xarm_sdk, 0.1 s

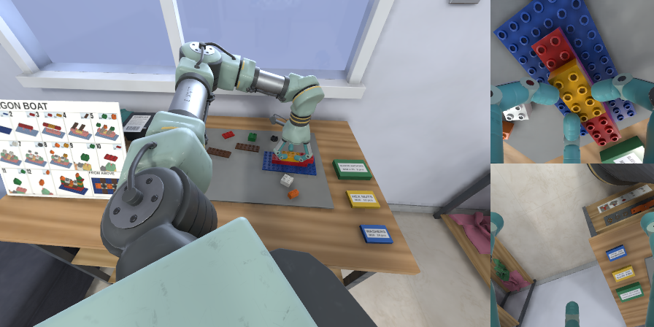R 425 -153 314, 0 0 -100, 0 100 0, 142, tips 0 -82 147, 71 41 147, -71 41 147. L 461 423 52, 0 2 -100, 64 77 1, 33, tips 0 29 132, 19 -12 132, -19 -12 131. Base. Head 59 46. Camera 66 71 541, 35 60 -72, 86 -51 0
right.set_servo_cartesian([425.5, -153.2, 314.0, -180.0, -0.1, -180.0])
right.set_gripper_position(850)
right.move_thumb(0.0, -81.8, 146.7)
right.move_index(70.7, 40.8, 146.7)
right.move_middle(-70.7, 40.8, 146.7)
left.set_servo_cartesian([461.4, 423.4, 52.0, 179.4, -0.8, 140.0])
left.set_gripper_position(198)
left.move_thumb(0.0, 29.0, 131.8)
left.move_index(19.1, -11.9, 131.6)
left.move_middle(-19.0, -11.5, 131.2)
base.move(0.0, 0.0, 0.0)
head.move(59.3, 46.0)

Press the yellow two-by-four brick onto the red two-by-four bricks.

right.set_servo_cartesian([425.4, -153.2, 313.9, -180.0, -0.2, -180.0])
left.set_servo_cartesian([461.7, 423.3, 51.7, 179.3, -0.8, 140.0])
left.set_gripper_position(227)
left.move_thumb(0.0, 28.3, 132.8)
left.move_index(22.9, -13.0, 132.7)
left.move_middle(-22.6, -13.1, 132.4)
